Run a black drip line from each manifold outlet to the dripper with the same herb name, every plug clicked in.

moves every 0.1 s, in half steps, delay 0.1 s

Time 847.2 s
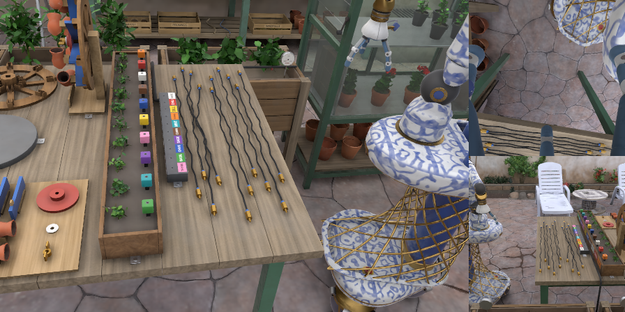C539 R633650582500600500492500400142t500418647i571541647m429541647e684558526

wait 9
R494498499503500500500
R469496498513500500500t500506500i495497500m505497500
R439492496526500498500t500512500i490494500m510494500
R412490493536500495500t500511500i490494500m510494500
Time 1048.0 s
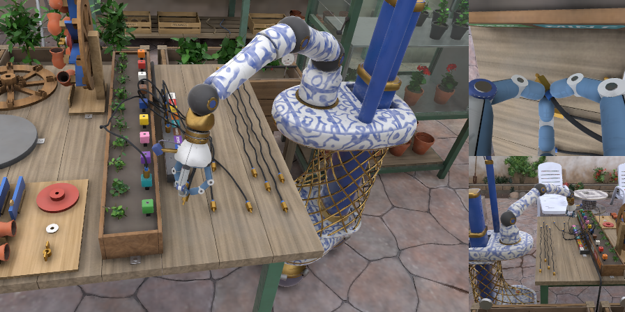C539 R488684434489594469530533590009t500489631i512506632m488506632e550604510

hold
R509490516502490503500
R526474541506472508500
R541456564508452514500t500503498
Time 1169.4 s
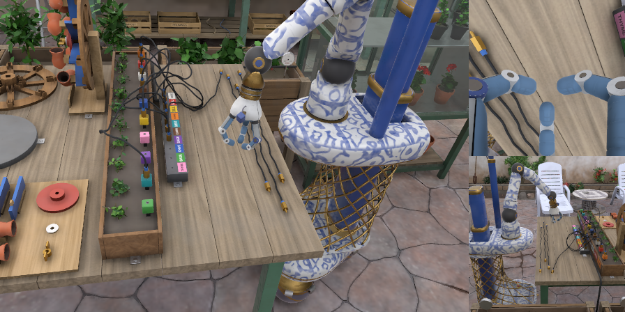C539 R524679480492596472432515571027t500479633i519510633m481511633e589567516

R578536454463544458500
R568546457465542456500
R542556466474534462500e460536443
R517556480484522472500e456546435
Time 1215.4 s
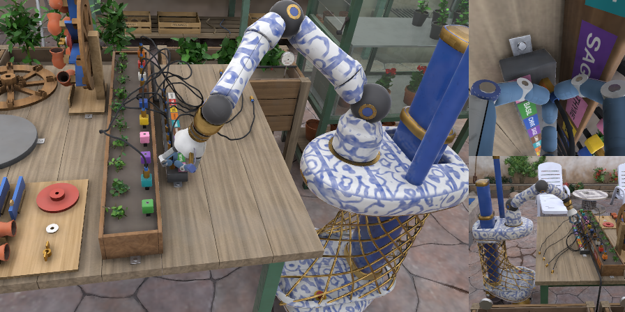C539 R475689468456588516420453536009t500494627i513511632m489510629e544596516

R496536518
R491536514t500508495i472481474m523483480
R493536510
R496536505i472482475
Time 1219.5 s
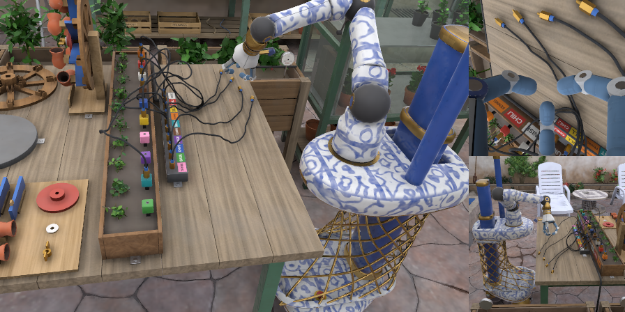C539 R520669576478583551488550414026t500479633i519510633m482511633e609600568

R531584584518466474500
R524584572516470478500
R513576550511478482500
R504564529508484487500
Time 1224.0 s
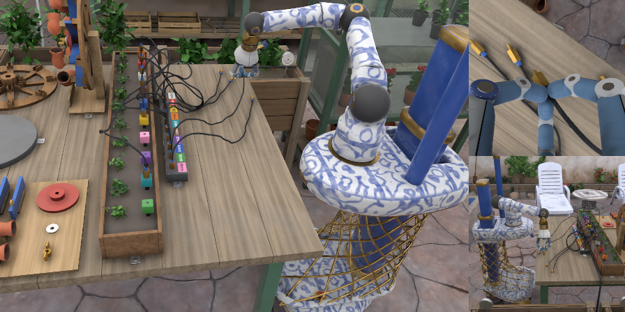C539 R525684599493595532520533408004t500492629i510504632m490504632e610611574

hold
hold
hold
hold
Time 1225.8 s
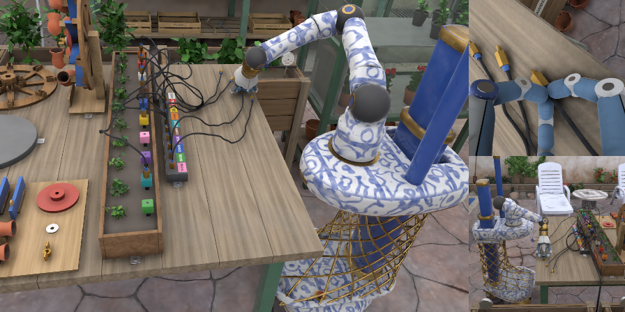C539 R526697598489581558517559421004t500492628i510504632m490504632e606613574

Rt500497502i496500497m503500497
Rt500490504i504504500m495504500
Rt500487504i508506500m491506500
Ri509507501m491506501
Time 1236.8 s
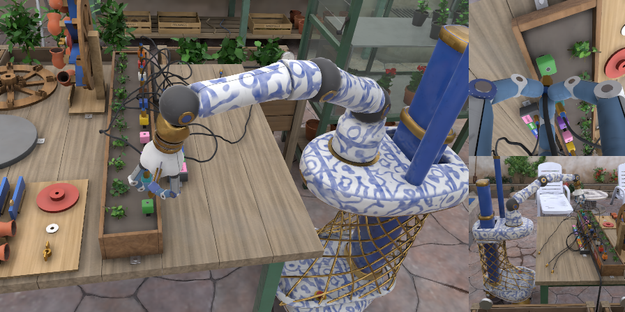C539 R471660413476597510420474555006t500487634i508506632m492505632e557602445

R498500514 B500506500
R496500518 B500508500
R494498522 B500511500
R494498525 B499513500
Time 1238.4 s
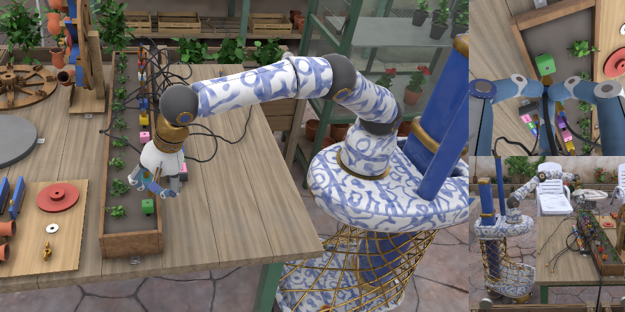C539 R470660413476596511420474554006t500487634i508506632m492505632e561595436

R495504504490500493500
R489510506482500486500
R486510511478498484500
R489508508478498484500
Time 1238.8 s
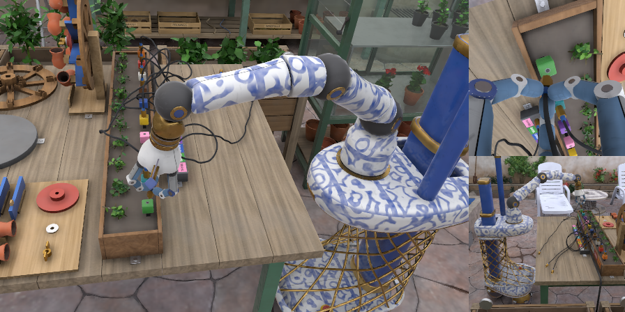C539 R469661413481598504419482556006t500487634i508506632m492505632e557597439

R494504505
R497502502495500496500
hold
hold
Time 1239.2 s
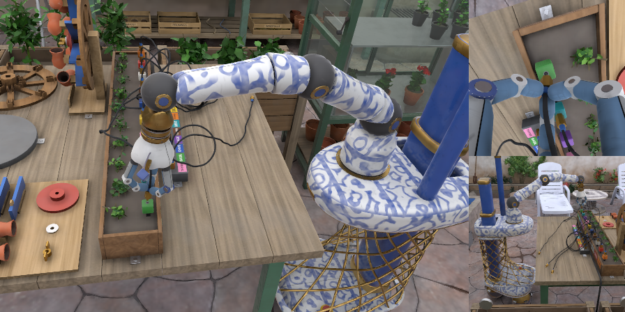C539 R468662414488599494418494557006t500487634i508506632m492505632e552600444

hold
hold
hold
R499502498
R499506498
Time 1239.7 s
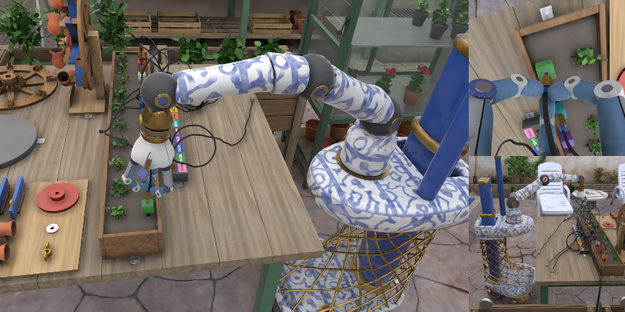C539 R468662414488599494418494557006t500487634i508506632m492505632e552600444

R499506498
R500506500
R500506500
R500504500
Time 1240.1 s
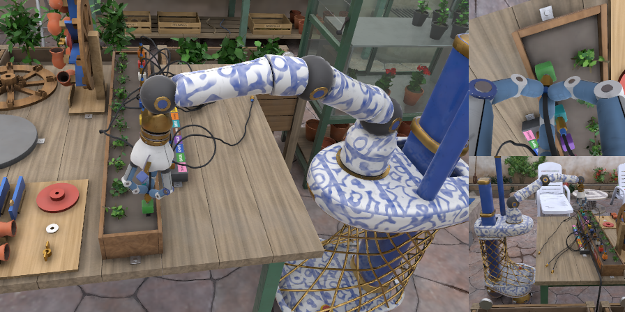C539 R468664414488599494418494557006t500487634i508506632m492505632e552600444

R500504500503500500500
R500504500
R500506500500500500500
R500508500
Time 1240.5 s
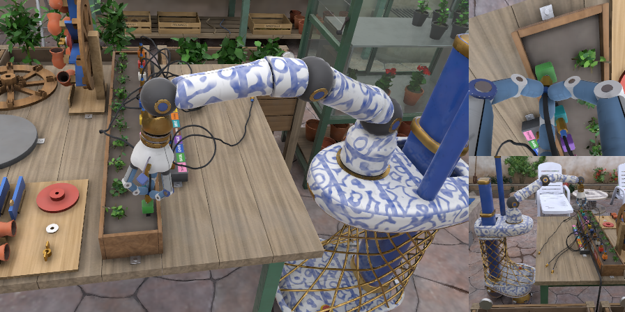C539 R468665414488599495418493557006t500487634i508506632m492505631e552601443

R500498500
R500498500
hold
hold
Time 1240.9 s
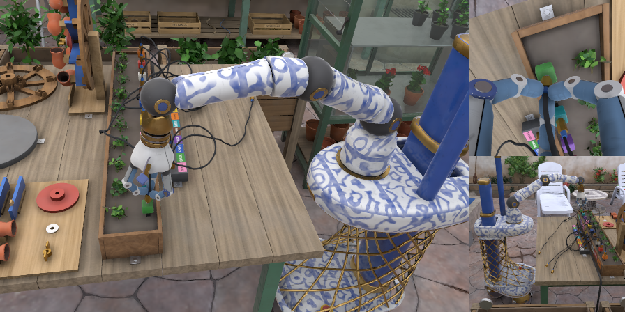C539 R468665414488599495418493557006t500487634i508506632m492505631e552600443

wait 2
R500506500t500513490i487491489m513492490
R500514500t500520483i479487478m521487479
R500520500t500526475i473483467m527484468
R498526501m528484468
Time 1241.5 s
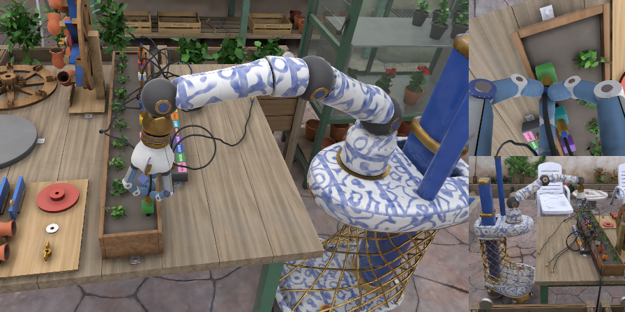C539 R468665414488599494418493557006t500487634i508506632m492505631e552600443

R498530501
R497536502
R496542501m528484469
R494546502
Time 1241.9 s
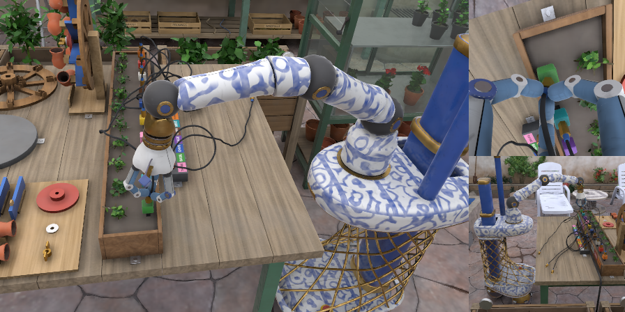C539 R468666413487599494418493556006t500487634i508505630m491504630e552600443

R494546502i472484470m528485470
hold
Ri472484473m528485472
hold
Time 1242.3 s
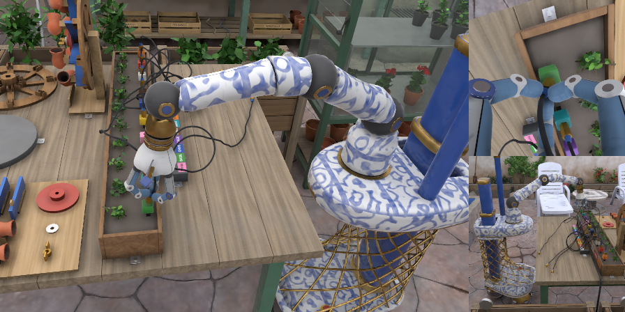C539 R469667413487599493418493556006t500487633i509505629m491504629e553600443

hold
hold
hold
R488542504
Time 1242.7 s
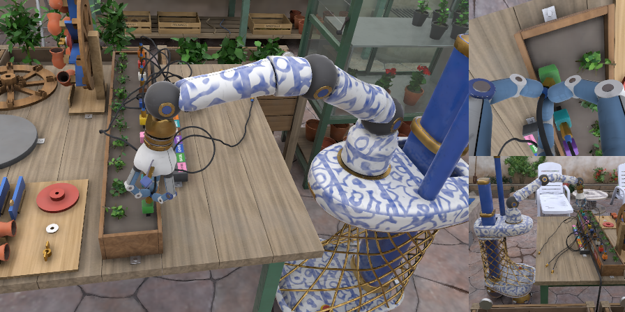C539 R469667414487599493418493556006t500486633i508505628m491503629e553600443

R485542504
R484546505
R484552505
hold
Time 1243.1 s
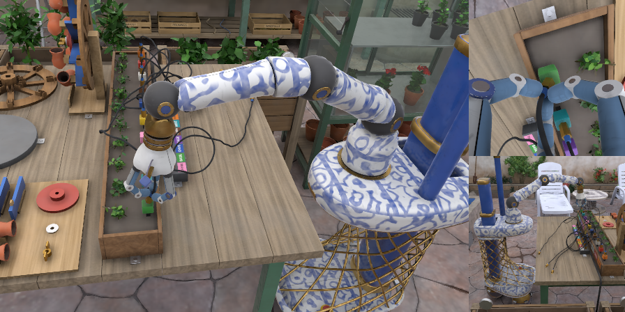C539 R469667414488599493418494556006t500486633i508505628m491503629e552601443

hold
hold
hold
hold
R479552508
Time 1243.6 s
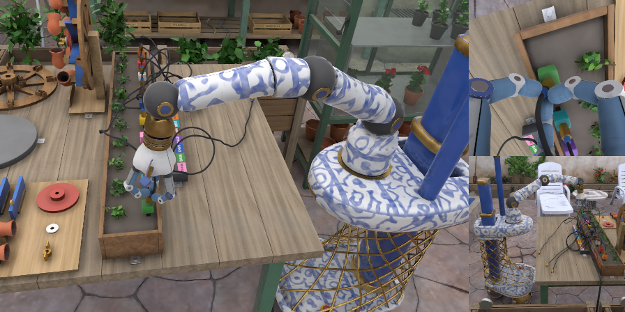C539 R469667413488599493417494556007t500485633i507506628m491503628e552601443

R474552512
R475552506
R477552500
R486552498
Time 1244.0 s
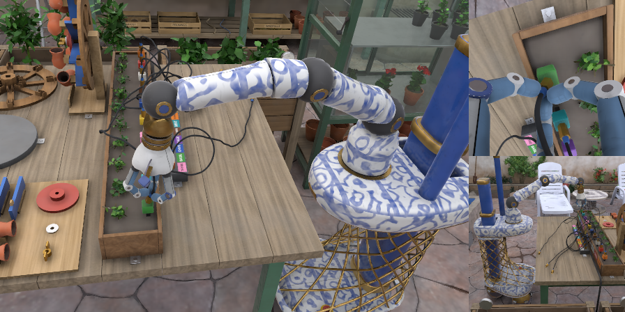C539 R468667414488599493417494556007t500484633i507505628m491502628e551602444

R495550504t500528479i480483477m527488476
R496550511
R496550518t500527480
R487550520
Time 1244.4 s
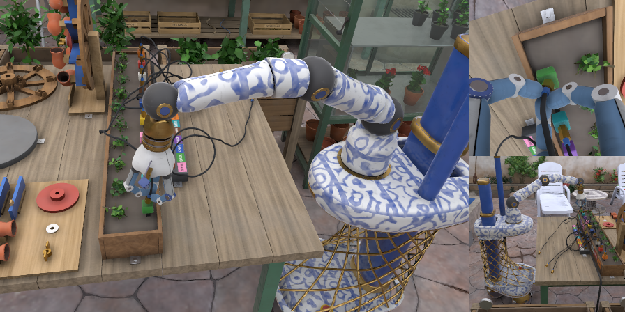C539 R468667413487599493418494556004t500486631i501507626m491500627e552601443

R478542511t500523484i485481479m526492479
R486514495i485481476m527491477
R494504485t500497505i507494506m501507506
Rt500500504i505493505m504505505
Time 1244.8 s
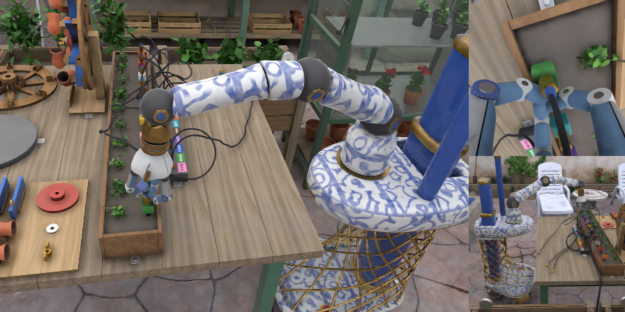C539 R467673417488599495418494557000t500494628i495507627m492498627e551602444

R498502497i508495504 B500500500
Rt500503502m506503502
R498508497t500506496i492491491m511499494
Rt500515487i480485477m522491480
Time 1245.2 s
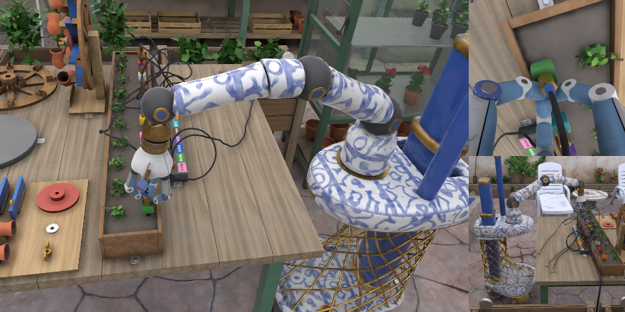C539 R467672417488599494418493556000t500493633i504506634m492501633e551601444

Rt500523477i473481462m529487465
R499500498i473481463m530487466
hold
Rt500521480
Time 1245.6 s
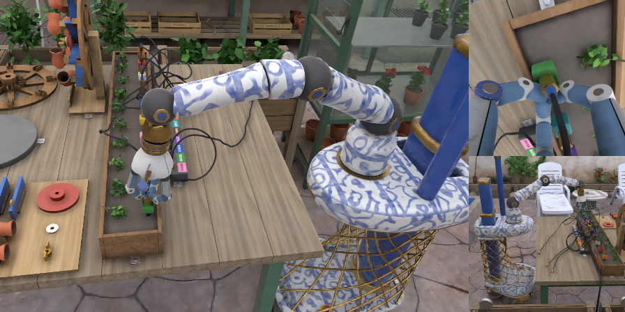C539 R467673417488599494418494556000t500495631i500505632m492500631e551601444

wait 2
R500500500
Ri476482464m529489467
Rt500520480i477482465
hold
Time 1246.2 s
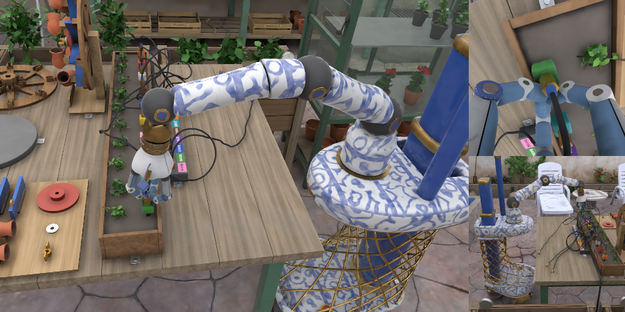C539 R467672417488599495418493557000t500494630i500504631m492499630e551601444

R500500500t500519480i478482465m528490468
Ri479482465
Rt500518480m527491468
Ri480482465m527492468
Rt500516481i481483467m525492469
Rt500508489i490489480m517496482
Rt500491499i509500496m499507497
Rt500481504i523507503m486514504
Rt500481505i523507505m485515506
Rt500489504i517506506m489510506
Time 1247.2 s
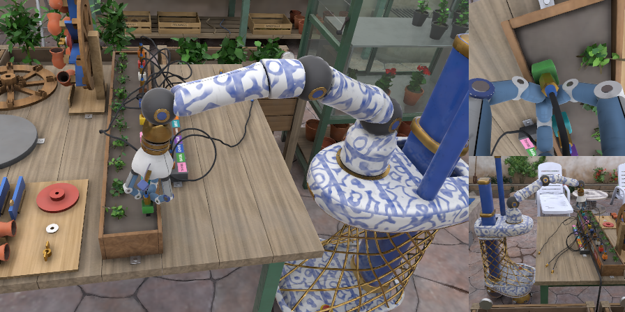C539 R467672417488599495418493557009t500486629i508506627m489505627e551601444

R500498497t500497501i506503502m497504502
R498494491t500501501i500501501m501500501
R496490485t500502500i497500500
R498480484t500502500i497499500m501498500
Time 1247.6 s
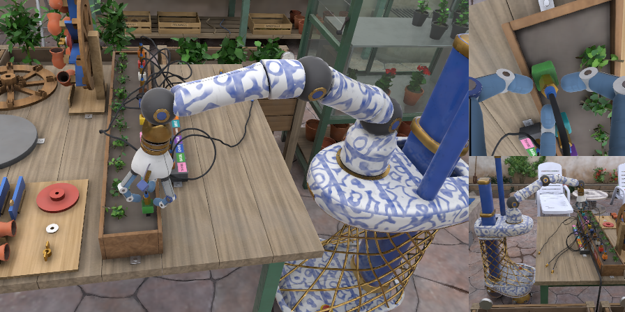C539 R467672416488599495418493557035t500475633i524512633m479514633e551601444

R500472487t500502500m501498500
R506468491i498499500
R508468491t500501500m501499500
R514468489t500501500
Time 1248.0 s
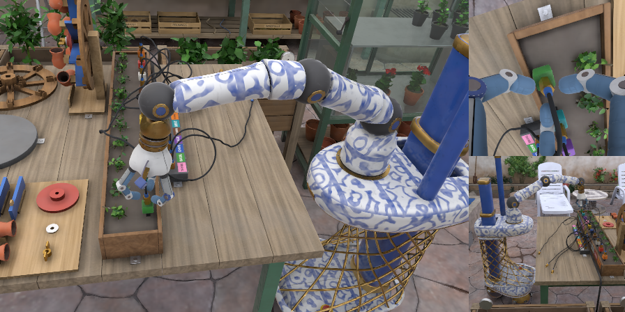C539 R467666413488599495418493557030t500477633i521511633m480512633e551602444

R522468486i499500500m501499500
R530462480
R535456476502498499500t500501500i499500500m501499500
R545450474503492500500i499500500
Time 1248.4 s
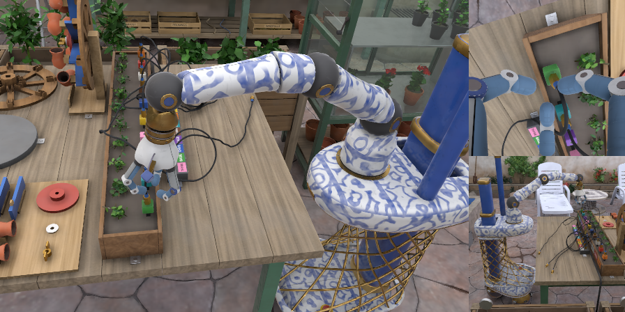C539 R472659410488599495418493557028t500478633i519511633m481511633e555597443

R559450478504484499500
R581454502509474498500
R598462527512466499500
R606468545513460498500
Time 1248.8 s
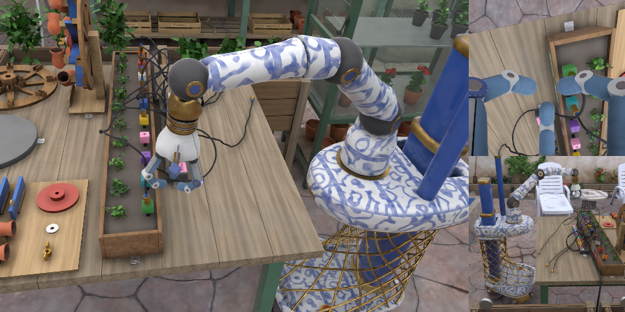C539 R485649407489599497412491546027t500479633i519511633m482511633e566586442

R606476558515456496500
R600480567515456496500
R592482576515454496500
R574486592515452494500
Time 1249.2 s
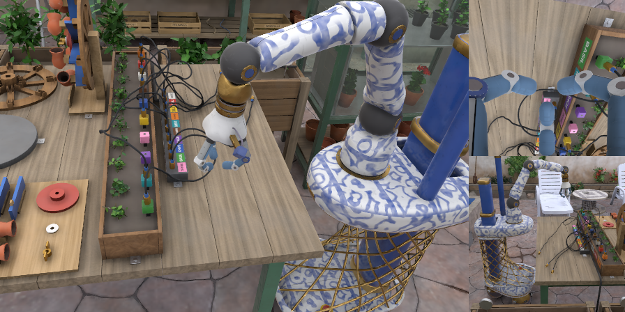C539 R507643420489599503402488515027t500479633i518511633m482511633e586568454

R553492608517452492500
R530498617517454492500
R515502624516456491500
R506504625516458491500
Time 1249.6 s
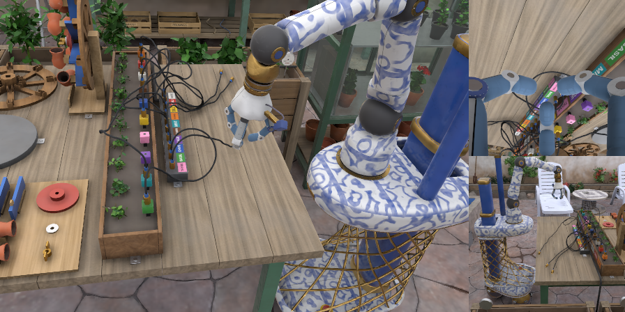C539 R520641442489599510403492478027t500479633i518511633m482511633e598561468

R504504625514458492500
R504502625514458492500
R505502626516458491500
R505504626516458491500
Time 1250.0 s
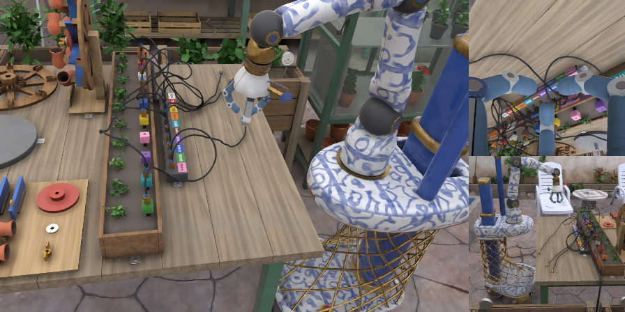C539 R521642469491598516415501447027t500479633i518511633m482511633e603559476

R504504625514458492500
R504504625514458492500
R505504626514460489500
R503504628516460488500
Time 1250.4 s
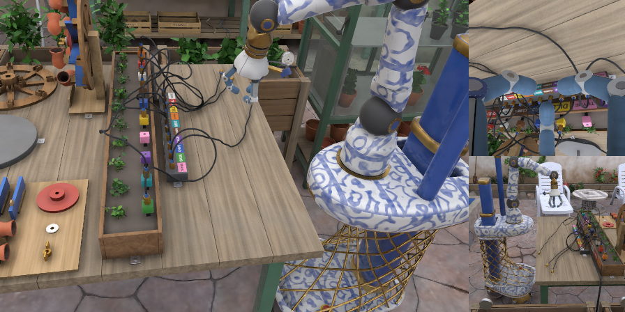C539 R521643497490597522437511423027t500479633i518511633m482511633e605559481

R503504628515460486500
R505502626515460486500
R505502626515460486500
R505504626514460485500e453510500
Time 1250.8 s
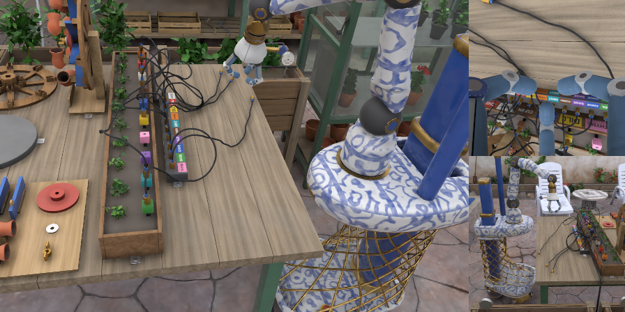C539 R522644524492595529465524410027t500479633i518511633m482511633e601560482

R505504626514458485500e448512504
R503502628515458486500
R506502625515460486500
R505504614513464488500
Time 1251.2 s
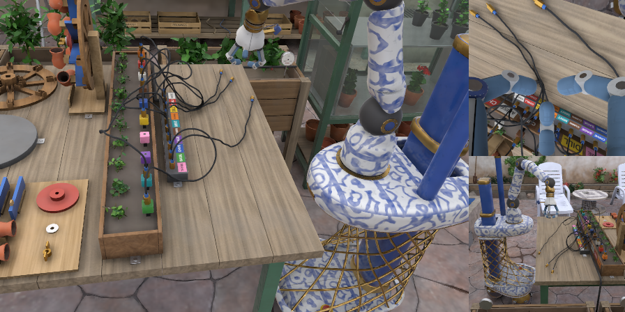C539 R523645551492594534497534406027t500479633i518511633m482511633e590562483

R505502594513472490500
R502500553509484496500
R499500518
hold
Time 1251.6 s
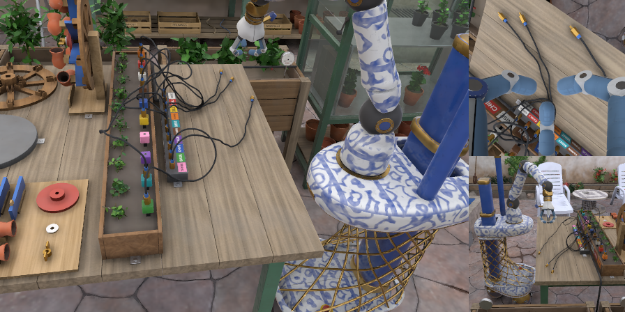C539 R523645570491592539520540411027t500479633i518511633m482511633e583565489

R500500503500500500500
R501500502
hold
hold
